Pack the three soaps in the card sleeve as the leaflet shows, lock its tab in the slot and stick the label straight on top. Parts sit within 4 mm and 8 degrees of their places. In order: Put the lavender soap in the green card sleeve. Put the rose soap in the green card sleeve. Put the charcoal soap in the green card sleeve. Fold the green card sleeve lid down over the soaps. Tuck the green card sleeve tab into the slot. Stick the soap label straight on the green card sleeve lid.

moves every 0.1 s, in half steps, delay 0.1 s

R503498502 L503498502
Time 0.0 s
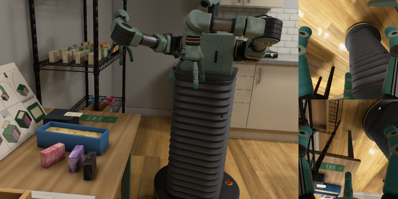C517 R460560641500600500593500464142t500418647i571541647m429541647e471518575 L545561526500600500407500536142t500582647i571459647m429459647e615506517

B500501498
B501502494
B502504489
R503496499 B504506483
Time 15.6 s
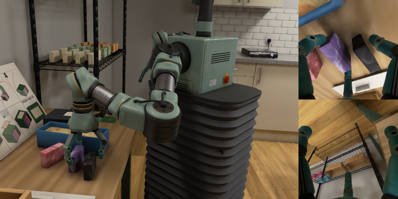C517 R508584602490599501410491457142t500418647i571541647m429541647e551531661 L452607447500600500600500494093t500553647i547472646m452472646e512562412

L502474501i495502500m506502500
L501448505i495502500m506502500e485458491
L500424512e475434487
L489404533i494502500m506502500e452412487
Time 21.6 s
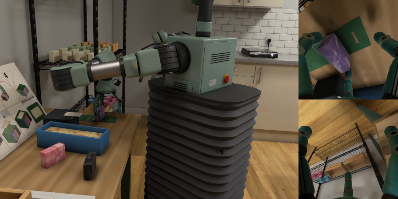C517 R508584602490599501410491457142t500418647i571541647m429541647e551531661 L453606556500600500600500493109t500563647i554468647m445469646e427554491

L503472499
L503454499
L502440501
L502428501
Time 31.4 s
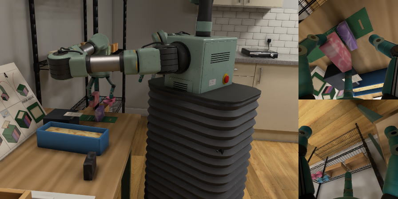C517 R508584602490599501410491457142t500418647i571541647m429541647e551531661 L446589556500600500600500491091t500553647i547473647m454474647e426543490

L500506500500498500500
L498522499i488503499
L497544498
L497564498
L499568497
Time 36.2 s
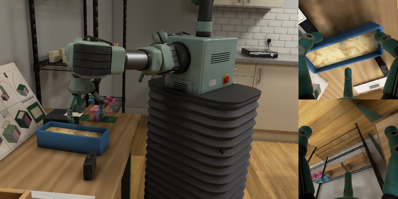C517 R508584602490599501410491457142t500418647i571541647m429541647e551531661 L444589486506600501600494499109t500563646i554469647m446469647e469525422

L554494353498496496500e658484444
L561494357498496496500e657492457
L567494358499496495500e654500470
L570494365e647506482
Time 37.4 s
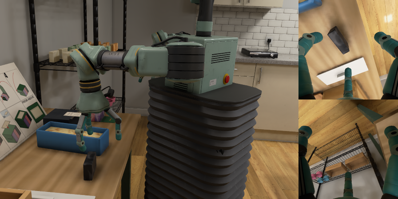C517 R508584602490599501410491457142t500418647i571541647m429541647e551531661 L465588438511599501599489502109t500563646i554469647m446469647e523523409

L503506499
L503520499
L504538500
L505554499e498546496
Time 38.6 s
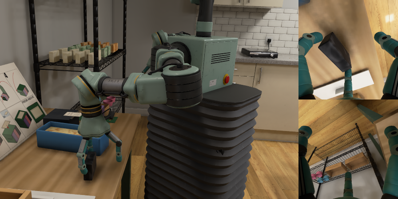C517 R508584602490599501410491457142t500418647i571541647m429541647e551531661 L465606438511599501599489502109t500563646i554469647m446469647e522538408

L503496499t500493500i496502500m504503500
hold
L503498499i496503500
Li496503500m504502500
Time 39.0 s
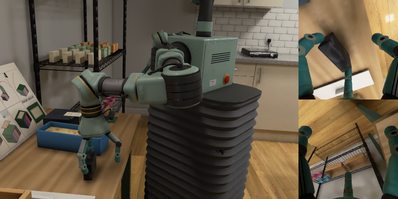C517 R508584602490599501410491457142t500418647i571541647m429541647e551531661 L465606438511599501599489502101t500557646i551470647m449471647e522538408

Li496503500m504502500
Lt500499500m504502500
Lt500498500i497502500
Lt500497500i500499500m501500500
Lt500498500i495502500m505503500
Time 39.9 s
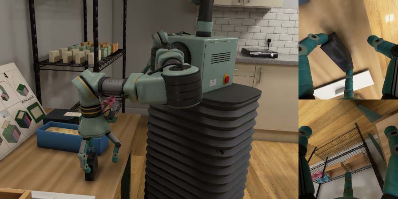C517 R508584602490599501410491457142t500418647i571541647m429541647e551531661 L465606438511599501599489502085t500548646i547477647m454477647e522538408

Lm500495500
Li499495500
Li497496500m502496500
hold
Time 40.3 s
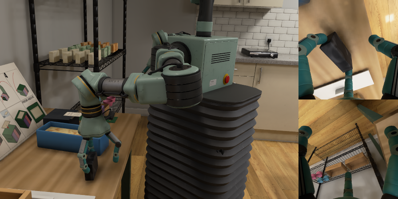C517 R508584602490599501410491457142t500418647i571541647m429541647e551531661 L465606438511599501599489502092t500553646i548474647m452474647e522538408

Lm503498500
Li497499500
Li496500500m504499500
Lm504500500
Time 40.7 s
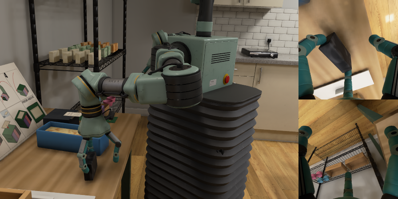C517 R508584602490599501410491457142t500418647i571541647m429541647e551531661 L465606438511599501599489502093t500553646i547472646m452472646e522537408

Li496501500
Li495501500m504501500
Lm505501500
L503494499i495502500m505502500
L503486499
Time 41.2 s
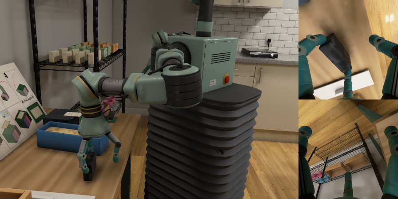C517 R508584602490599501410491457142t500418647i571541647m429541647e551531661 L465606438511599501599489502093t500553646i547472646m453472646e522538408

L502470501i494502500
L499442509i494502500m506502500e493458500
L495416520i494502500m506502500e486436501
L485396547500502500500i494503500e460418504
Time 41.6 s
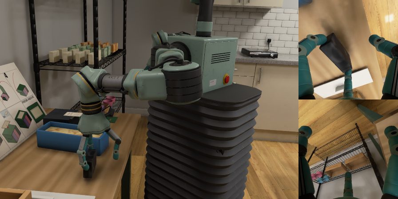C517 R508584602490599501410491457142t500418647i571541647m429541647e551531661 L465602438511599501599489503092t500553646i547472647m453472647e522534408

L475392576m507502500e431408510
L465406608500504500500i493502500m507502500e399414516
L460424628500504500500e373432524
L457446640500504500500m507503500e355452531
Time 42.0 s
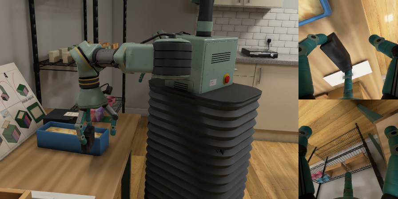C517 R508584602490599501410491457142t500418647i571541647m429541647e551531661 L461586449510599500599490502091t500553646i547474647m453473647e513520409

L457460647502504501500e341472542
L460474651503504499500m508502500e331492554
L463482653503504499500i492501500e326516567
L465490654502504501500e321542583
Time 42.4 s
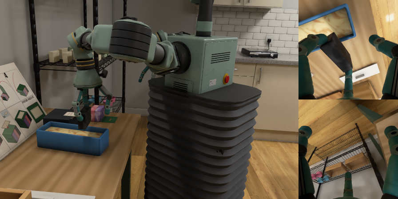C517 R508584602490599501410491457142t500418647i571541647m429541647e551531661 L453578473510599499599490499091t500553646i547474647m453474647e487513416

L468494653502504501500e320584596
L471498644i492501499e331624613
L476502633m509501499e348652627
L478506629502502501500i491501499e368648644
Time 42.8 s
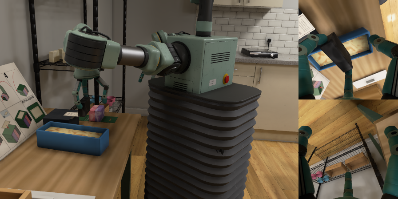C517 R508584603490599501410491457142t500418647i571541647m429541647e551531661 L447577498511599499599489496091t500553646i547474647m453474647e457524431

L477508638e385616662
L477510650502504501500e404564666
L479512658e421522665
L482518657499504502500m509500500e437496654
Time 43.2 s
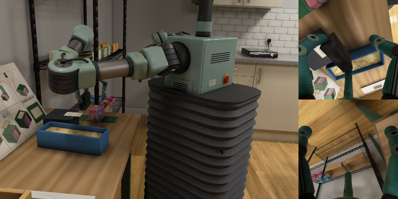C517 R508584602490599501410491457142t500418647i571541647m429541647e551531661 L443579521511599500599489495091t500553646i547474646m453474646e437545456

L485524655m510500500e451486643
L489532638501504503500i490501500e465486626
L492536610e479498600
L495532574
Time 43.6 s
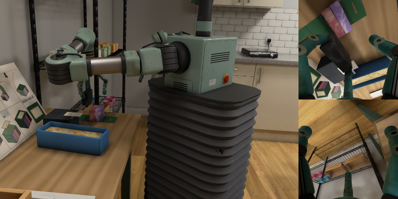C517 R508584603490599501410491457142t500418647i571541647m429541647e551531661 L440583547511599498599489493091t500553646i547474646m453473647e427543481

L499520539m510502500
hold
Li489502500
L503498499
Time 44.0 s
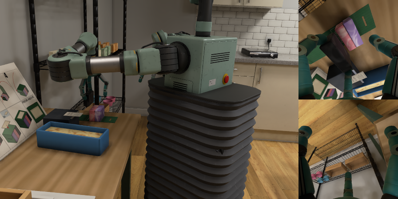C517 R508584602490599501410491457142t500418647i571541647m429541647e551530661 L439588557511599499599489492091t500553646i547473647m453473647e426544489

hold
L503500499m511503499
L500512500i489502499
L498530499500498500500
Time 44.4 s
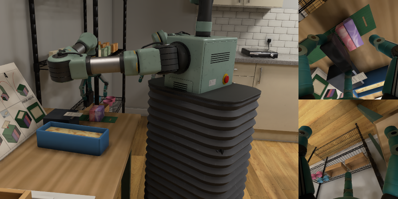C517 R508584602490599501410491457142t500418647i571541647m429541647e551530661 L439588557511599499599489492091t500553646i547473647m453473647e426545489

L498552499
L498570499
L503568499i488502499m512502499
L504558500
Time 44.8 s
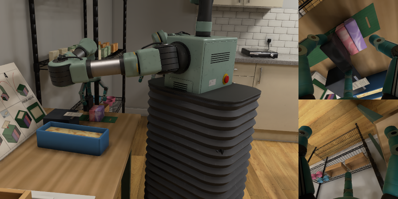C517 R508584602490599501410491457142t500418647i571541647m429541647e551531661 L438596557511599499599489493091t500553646i547473647m453474647e427550488

L504538500
L504524500e505524503
L504512500e504520505
L504508500
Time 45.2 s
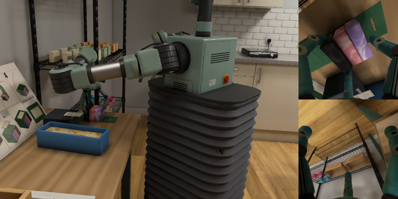C517 R508584602490599501410491457142t500418647i571541647m429541647e551530661 L438605557511599499599489493091t500553646i547473647m453474647e428555488

hold
L503502499t500503500i490500499m510501499
hold
L504498498t500503500i492499500m509500500
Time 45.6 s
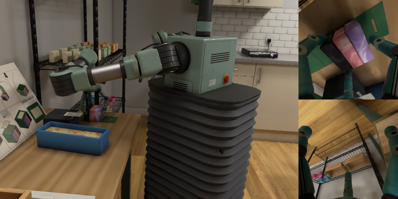C517 R508584602490599501410491457142t500418647i571541647m429541647e551531661 L438606557511599499599489493091t500554646i546473646m453474646e428557488

L505498499t500503500i494498500m507498500
Lt500502500
L507498500t500505500i498497501m502497501
Lt500501501i496499501m504499501
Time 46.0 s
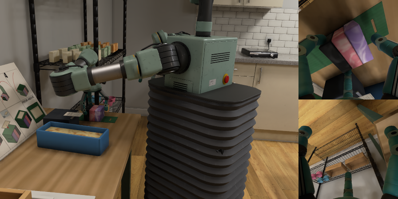C517 R508584602490599501410491457142t500418647i571541647m429541647e551531661 L439606557511599499599489493095t500557646i547471646m453472646e428557488

Lt500505500i501497501m499496501
Li502497500m498497500
L503498499i503497500m496497500
Li504498500m496498500
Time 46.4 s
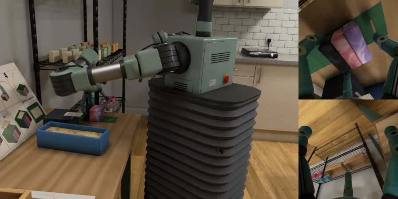C517 R508584602490599501410491457142t500418647i571541647m429541647e551531661 L439606557511599499599489493102t500562647i549469647m452468647e428557488

Li505500500m495500500
Li504501499m496501499
hold
hold
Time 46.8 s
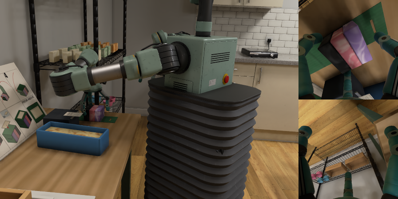C517 R508584602490599501410491457142t500418647i571541647m429541647e551531661 L439606557511599499599489493109t500563646i553468647m447468647e428557488

hold
Lt500501500i501500500m499500500
Lt500505501i505498501m495498501
Lt500510501i510495501m490495501
Lt500514501i514492501m486492501
Lt500514500i512493500m488493500
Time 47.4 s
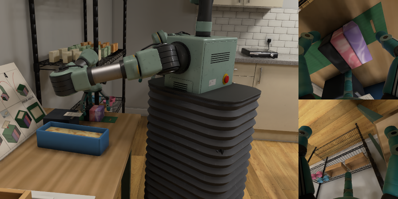C517 R508584602490599501410491457142t500418647i571541647m429541647e551531661 L439606557511599499599489493120t500568647i559466647m441466647e428557488

Lt500509499i507496499m493496499
Lt500505499
Lt500501500
hold
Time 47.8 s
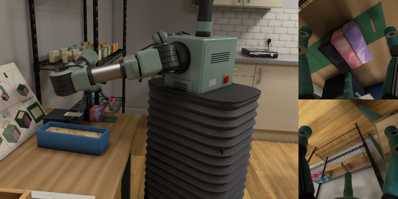C517 R508584602490599501410491457142t500418647i571541647m429541647e551531661 L439606557511599499599489493142t500582647i571459647m429459647e428557488

Rt500504502i498499501m502499501 Lt500499500
Rt500530509i489495505m510494505
Rt500563509i469485510m529483510
Rt500589494i449475508m549471508
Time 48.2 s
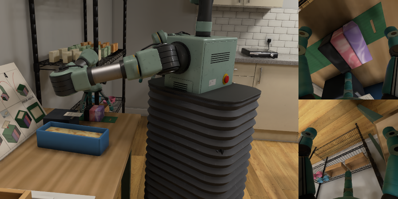C517 R508584602490599501410491457129t500434653i566539649m434538649e551531661 L439606557511599499599489493142t500582647i571459646m429459646e428557488

Rt500585477i451475504m547472504
Rt500554477i467483500m532481500
hold
Rt500508494i497499499m503498499
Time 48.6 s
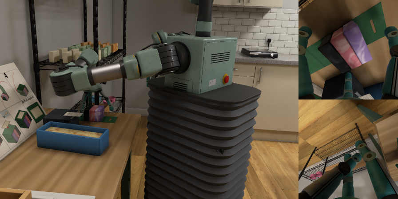C517 R508584602490599501410491457031t500527636i517514656m481510656e551531661 L439606557511599499599489493142t500582647i571459646m429459646e428557488

Rt500497502i497497494m504498494
Rt500483510i497496479m504498479
Rt500474513i498495461m503499461
Rt500474511i506500462m496503460
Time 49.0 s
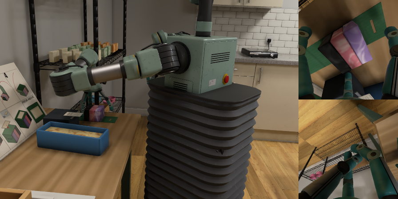C517 R508584602490599501410491457012t500521639i508507644m491505643e551531661 L439606557511599499599489493142t500582647i571459646m429459646e428557488

Rt500480508i506504471m494505475
Rt500486507i499502484
Rt500496501i503502497m497502495
Ri502501498
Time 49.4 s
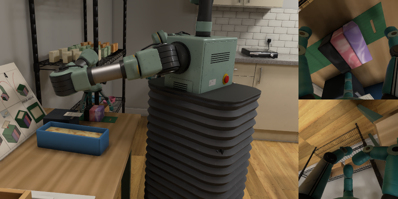C517 R508584602490599501410491457008t500501647i514508610m485509612e551531661 L439606557511599499599489493142t500582647i571459646m429459646e428557488

R499498497 L503494499t500493500i493504500m507504500
R496502491 L503488499t500488500i489506500m511506500
R490506485 L503480499t500489500i490506500m510506500
R488508481 L503468499t500491500i490506500m510505500
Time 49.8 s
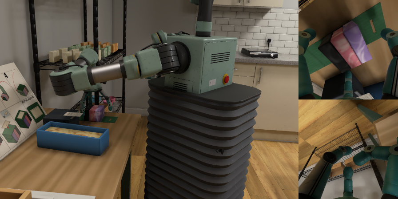C517 R508584602490599501410491457009t500500647i516509608m483509609e550531661 L439605557511599499599489493129t500573647i563464647m437464647e428557487

R486510480 L503458499t500494500i490506500m510506500
R486510477 L503448499t500495500i490506500m510506500
R482512472e466524482 L502444501t500495500i490506500m510506500
R478514468e464524478 L496442502t500493500i490506500m510506500
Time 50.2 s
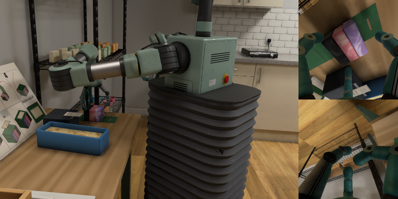C517 R505586598490599501410491457009t500500647i516509608m483509609e546531658 L439599556511599499599489493106t500565647i551471647m449470647e427552488

R475518464 L488446504t500492500i490506500m510506500
R472520465 L476452509t500492499i490506498m510506498
R472520465 L465458511t500491500i490506494m510506494
R473518463 L456466515t500491500i490506490m510506490
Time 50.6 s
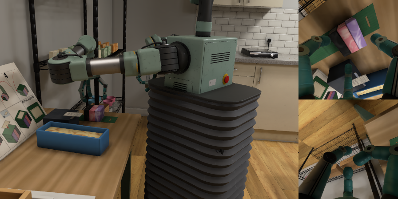C517 R500589593490599501410491457009t500500647i516509608m483509609e539535654 L436590557511599499599489493081t500555647i539478646m461477646e426546489

R473518463 L451474515t500491500i489506488m511506488
R473518463 L447484514t500489494i491505491m509505491e498502522
R473518463 L445490513t500488491i496502495m504502495
R472518462e464532467 L444496515t500488488i497501498m503502498
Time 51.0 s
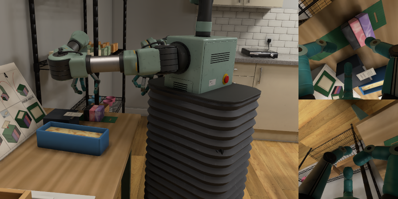C517 R495593586490599501410492457009t500500647i516509608m483509609e532537649 L428587560511599499599489493053t500542644i527485633m473485633e426543491

R472518462e466528468 L444500515500500500500t500488491i499500499m501500499
R473520463e469530470 L445504513t500494500i496502499m504502499
R472520465 L445508513t500505504i499501500m501500500
R473518463 L446510512t500503501
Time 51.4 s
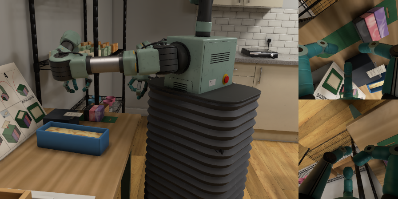C517 R490597580490599501410491457009t500500647i516509608m483509609e526540643 L418587562512599499599488493041t500530636i524486632m476486632e425545495

R473518463 L446512512t500498495m499500501
R473518463 L447514510t500494495
R473520463 L447516510t500498498i499501500m502501500
R472518462e475530464 L447518510t500498499i496503498m505503498
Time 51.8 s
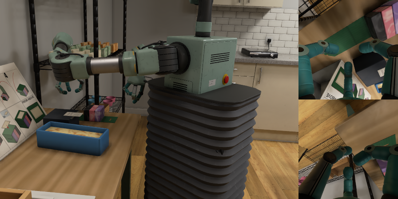C517 R485600574490599501410492457009t500500647i516509608m483509609e521543637 L408590564512599499599488493041t500530633i524486632m475486633e425546500

R472518462 L448522508500502500500i501500500m499500500
R472518462 L449526507m498499500
R473518463 L453528504
R473518463 L454530502i501499501e509528543
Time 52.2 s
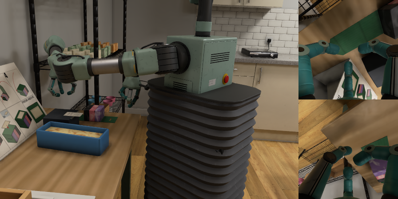C517 R480604567490599501410492457009t500500647i516509608m483509609e516547631 L399594566512599499599488492040t500529633i524487632m476486632e426549505

R473518463 L455532501
R473518463 L459536498
R474518466 L463540496
R478516468 L467544492
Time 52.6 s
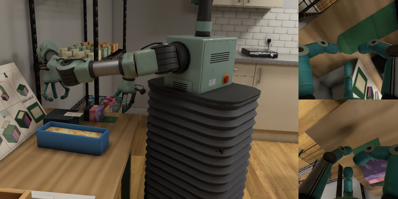C517 R475607561490599501410492457009t500500647i516509608m483509609e512550624 L391600566513599499599487492041t500529633i525486633m475486632e427553511

R480514471e487524467 L472546488
R484510476e492524474 L478548482
R485508479 L486542480
R488508481 L495534481
